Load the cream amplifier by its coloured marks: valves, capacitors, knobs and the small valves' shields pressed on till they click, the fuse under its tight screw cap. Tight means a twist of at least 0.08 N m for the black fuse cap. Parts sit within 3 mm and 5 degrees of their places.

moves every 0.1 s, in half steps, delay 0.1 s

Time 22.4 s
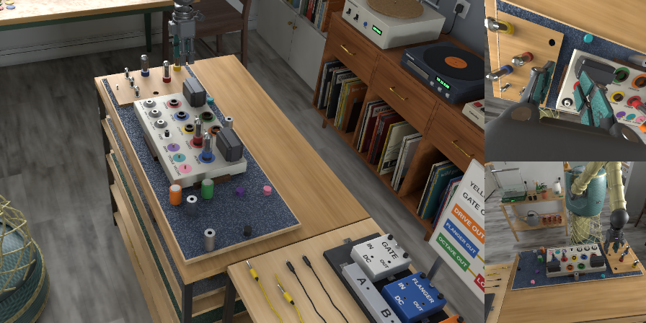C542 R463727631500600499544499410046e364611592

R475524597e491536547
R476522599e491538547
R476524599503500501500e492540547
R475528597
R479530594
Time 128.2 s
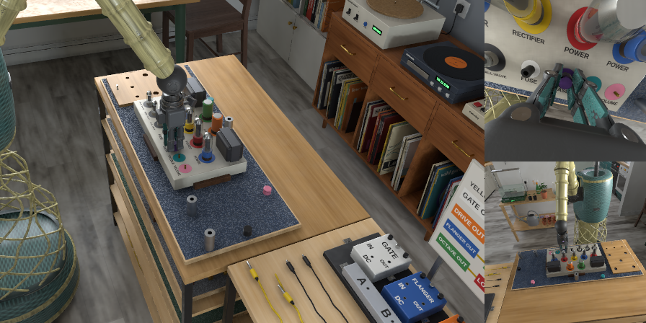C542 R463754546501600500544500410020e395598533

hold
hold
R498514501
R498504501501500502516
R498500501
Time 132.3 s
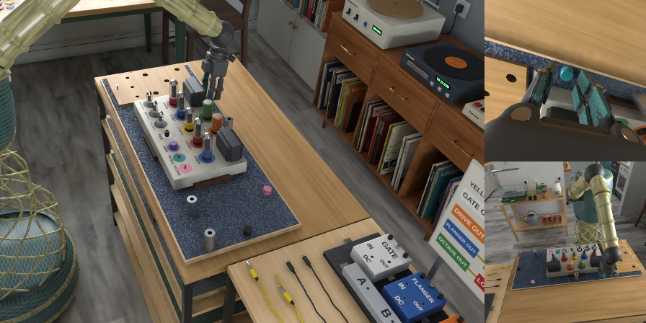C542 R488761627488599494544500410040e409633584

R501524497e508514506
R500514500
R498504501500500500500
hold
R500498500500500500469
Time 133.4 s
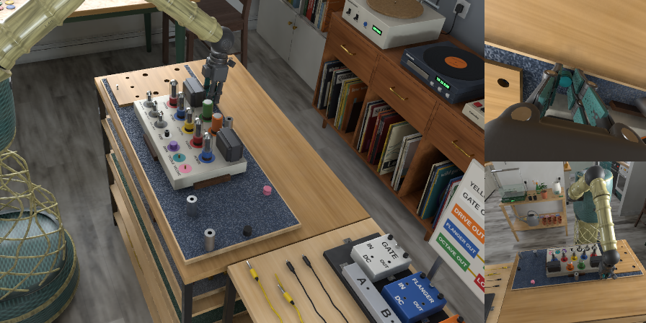C542 R489765626488599494544500410021e411636585

R500464500
R499436496
R499414490
R502400480
R504402467
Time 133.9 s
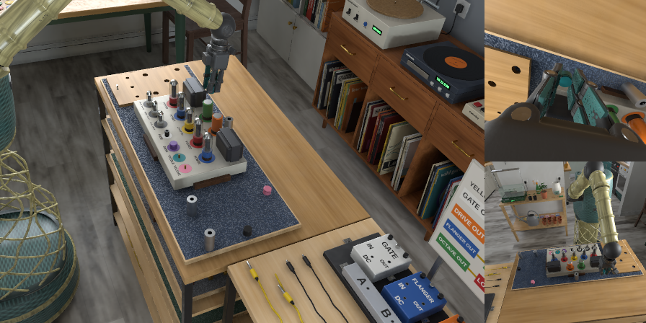C542 R489750625488599494544500410021e407628582

R507416445
R511432425
R512456410
R513474399
R508484396
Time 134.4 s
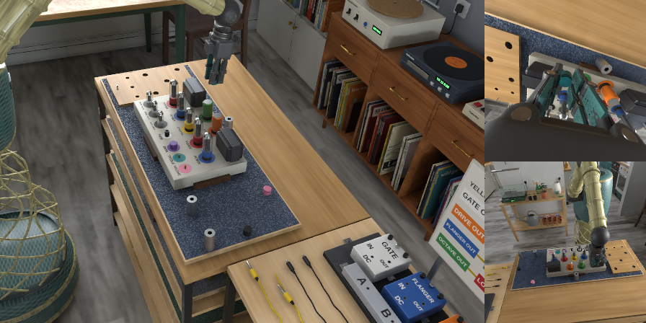C542 R491731606488599494544500410021e402615569

R501484396
R492482395e485468450
R486482395e482466451
R479484399e480464446
R471484400
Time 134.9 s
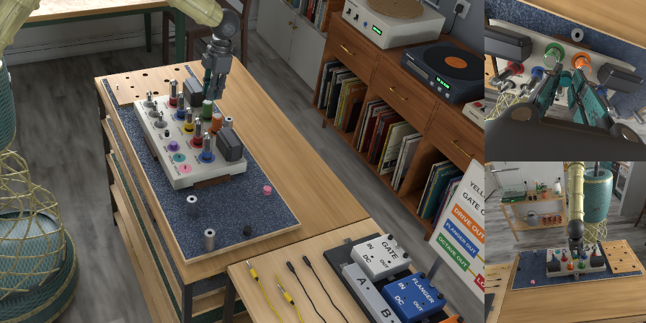C542 R490727577488599495544501410021e400606553

R465484400
R458482405
R451484409
R447492412
R449514416
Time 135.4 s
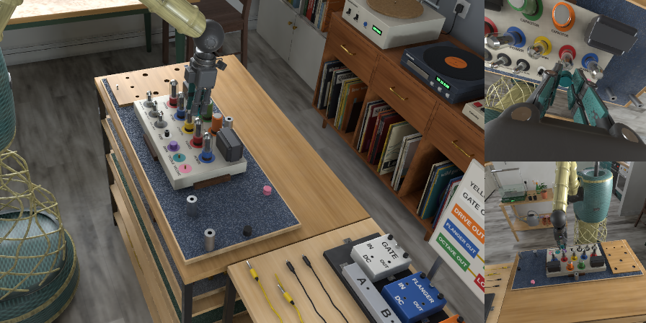C542 R479723550488599495544501410021e391595536

R454542427
R466572450
R482586470
R491578486
R497558497
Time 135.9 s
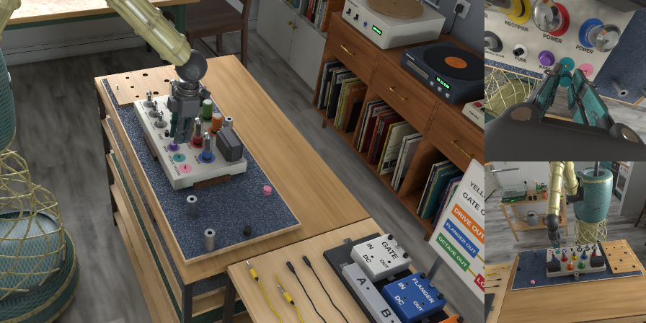C542 R469739535487599494544501410021e392595528

R498538501
R498524501
R498514501
hold
hold
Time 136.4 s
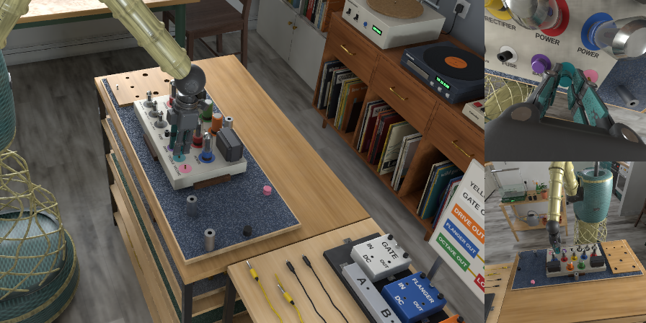C542 R469748534487599494544500410021e398599529

hold
R500504500
R500510500
R500514500
R499516503
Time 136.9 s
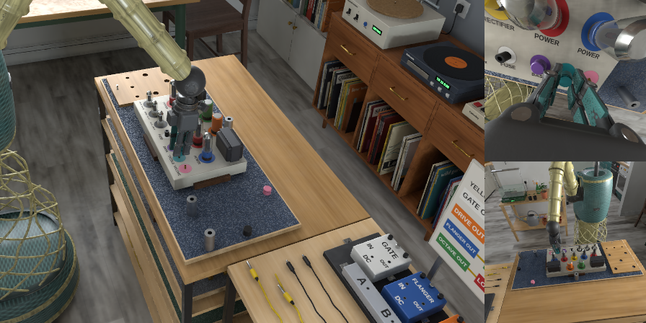C542 R469749534488599494544500410021e399600529

R499522503
R500526500
R500526500
R500526500
R500528500500500500500
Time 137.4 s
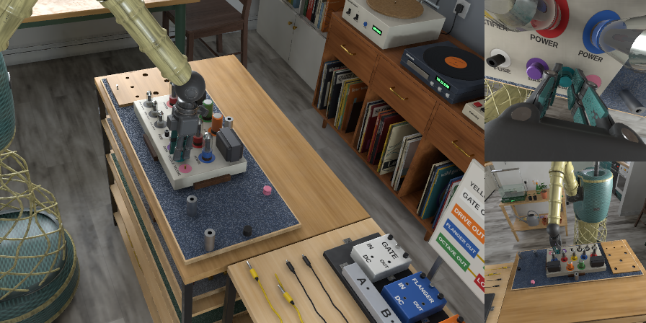C542 R469753534488599494544500410021e402602529

hold
hold
R500514500
R500502500501500502515
R500500500
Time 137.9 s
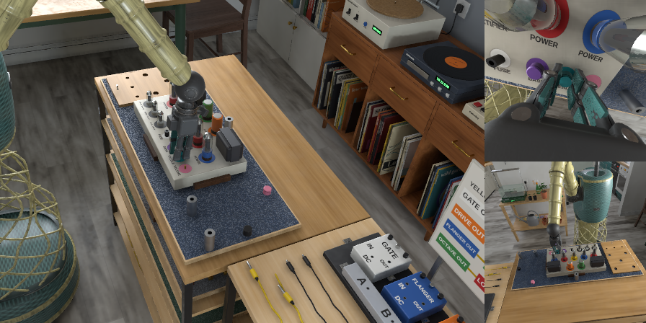C542 R469753534488599494544500410021e401602530

hold
hold
hold
hold
hold
R498484501
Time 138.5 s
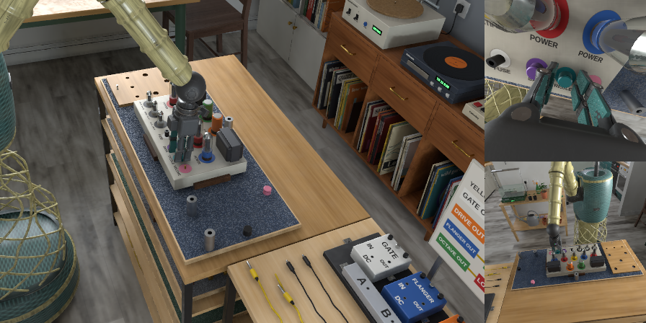C542 R469753534487599494544500410036e401602529

R499462503499500498500
R503434501
R509414497501500497504
R528406491
R548414486501500497500
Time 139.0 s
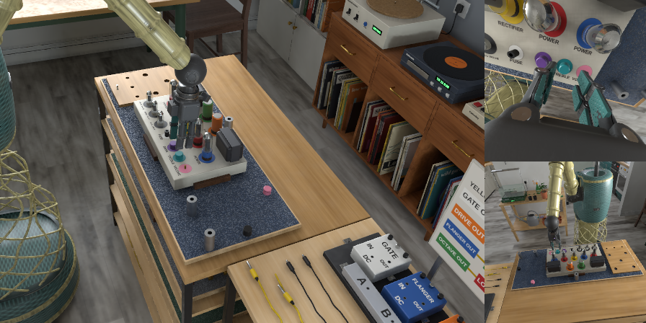C542 R471737534489599495544500410040e393596527

R574440482501500497500
R591466476501500497500
R600492471501500497500
R604510470503500495500
R602520470502500493500
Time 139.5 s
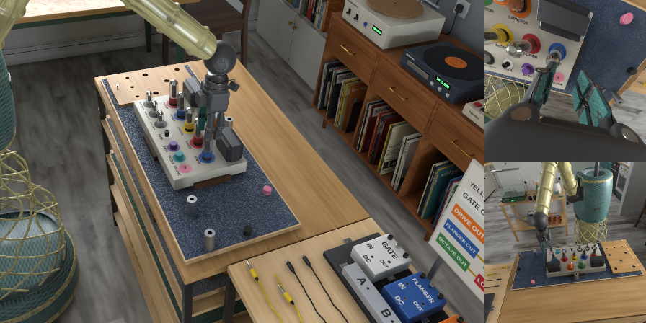C542 R494726528492600496544500410040e397598522

R602522470502500493500
R601526473
R599532473503500495500
R595546475502500493500
R587558475502500493500
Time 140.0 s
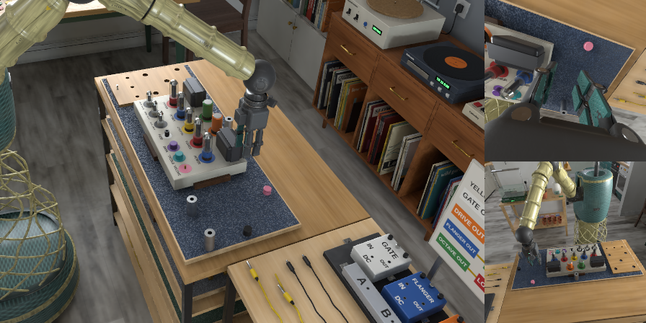C542 R521733520496600499544501410040e416615516

R571576480
R554588486500500494500
R535590490500500494500
R516578497
R504556501
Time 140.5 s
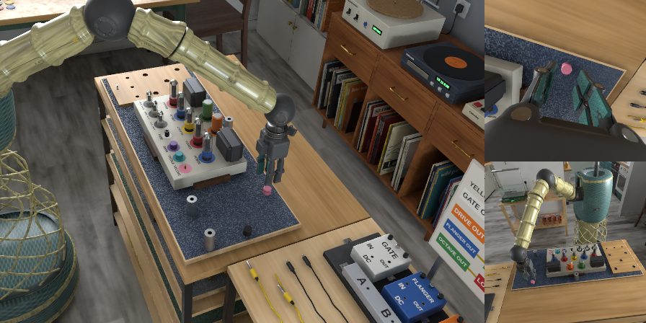C542 R537754515499600499544500410040e432635514

R501536502501500497500
R498516501
hold
hold
hold
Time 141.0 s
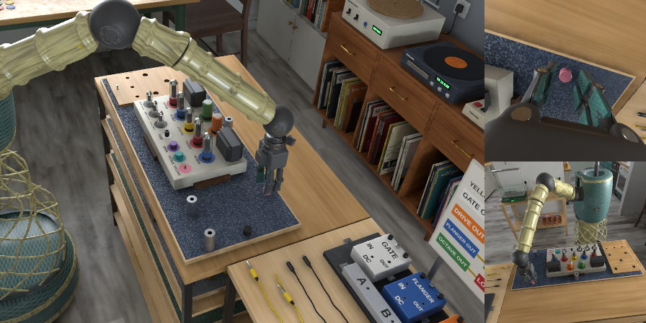C542 R537761515500600500544500410040e435640514

R498512501
R499524498
R499528498
R500526500
R499514503
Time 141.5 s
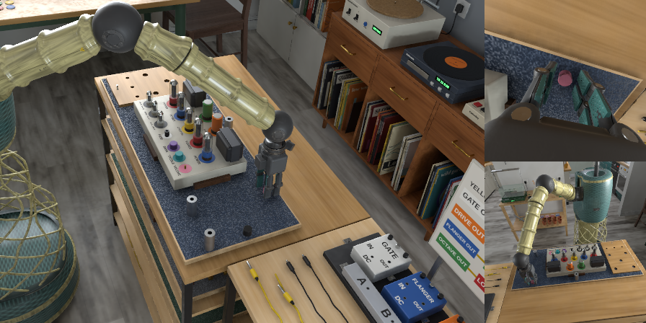C542 R537766515500600500544500410040e436642514

hold
hold
R498498501500500500469
hold
hold
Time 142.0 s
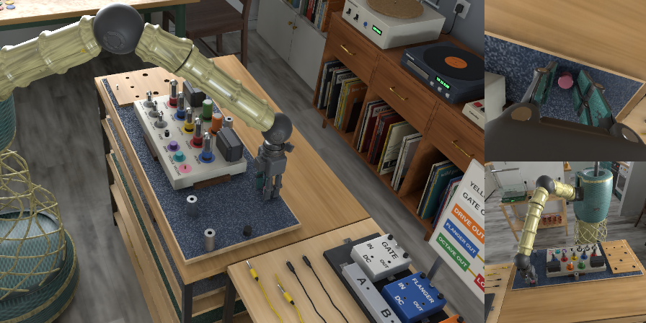C542 R537767515500600500544500410035e437643514

hold
hold
hold
R498484501
R491468499
R466452488
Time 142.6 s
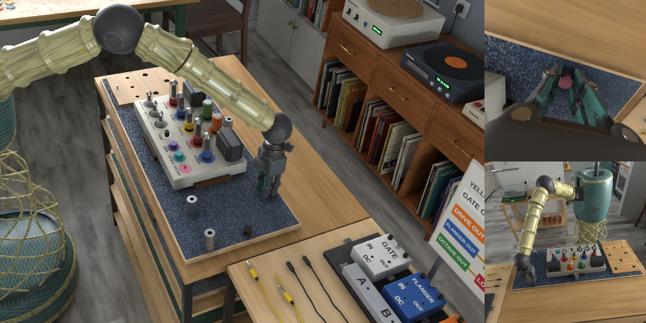C542 R537766515500600500544500410022e436642514

R437446475
R417452467
R406464466
R403472473
R399474483
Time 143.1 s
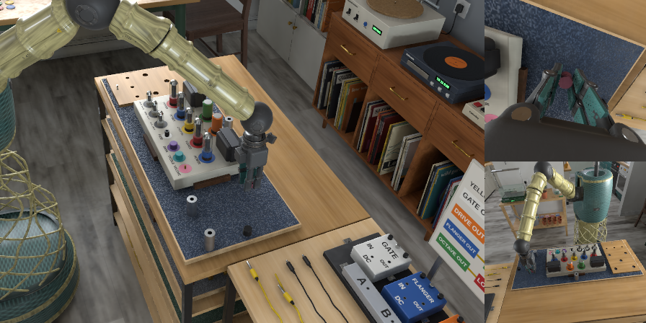C542 R520754508501600500544500410022e423624507

R399472500
R398470517
R403472537e438440529
R409476549
R413480556
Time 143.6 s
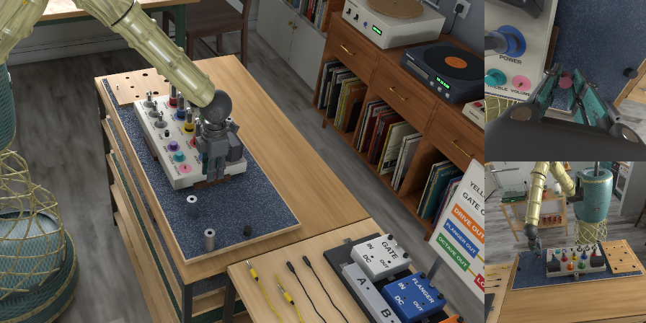C542 R493747510501600500544500410022e406605508

R420486556
R441504543
R465520527
R485528513
R497524505
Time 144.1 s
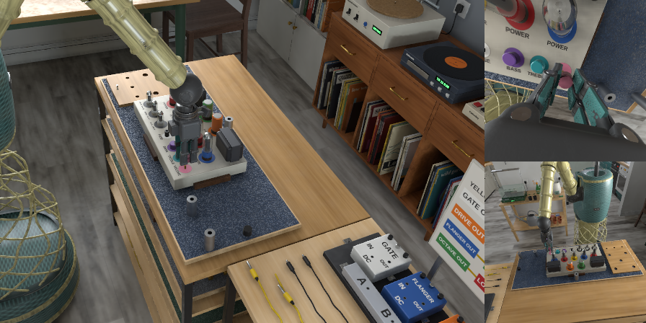C542 R474746522500600500544500410022e396597516

R498512501
hold
hold
hold
R498506501
